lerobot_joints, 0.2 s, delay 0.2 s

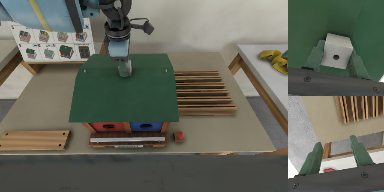R joints 151 70 -105 105 -74 105 -54, 436 -405 1105, 0 -1 -100, 100 1 0, 50. L joints 133 21 -103 92 -73 83 -21, 509 68 1010, 0 0 -100, -100 -1 0, 40. Torso joints 419. Base. Head 0 56. Camera 179 0 1315, 56 0 -83, 0 -100 0
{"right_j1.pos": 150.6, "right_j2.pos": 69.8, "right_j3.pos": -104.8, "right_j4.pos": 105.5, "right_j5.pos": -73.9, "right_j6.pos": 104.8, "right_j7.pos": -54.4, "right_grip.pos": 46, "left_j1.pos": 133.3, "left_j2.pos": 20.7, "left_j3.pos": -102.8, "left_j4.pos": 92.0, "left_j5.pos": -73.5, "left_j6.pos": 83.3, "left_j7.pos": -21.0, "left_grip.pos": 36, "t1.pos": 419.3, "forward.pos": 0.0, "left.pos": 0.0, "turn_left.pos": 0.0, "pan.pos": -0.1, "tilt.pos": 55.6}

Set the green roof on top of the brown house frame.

{"right_j1.pos": 150.6, "right_j2.pos": 69.8, "right_j3.pos": -104.8, "right_j4.pos": 105.5, "right_j5.pos": -73.9, "right_j6.pos": 104.8, "right_j7.pos": -54.4, "right_grip.pos": 46, "left_j1.pos": 133.0, "left_j2.pos": 20.8, "left_j3.pos": -102.9, "left_j4.pos": 92.1, "left_j5.pos": -73.7, "left_j6.pos": 83.1, "left_j7.pos": -20.9, "left_grip.pos": 0, "t1.pos": 419.3, "forward.pos": 0.1, "left.pos": 0.1, "turn_left.pos": 0.0, "pan.pos": -0.1, "tilt.pos": 55.6}
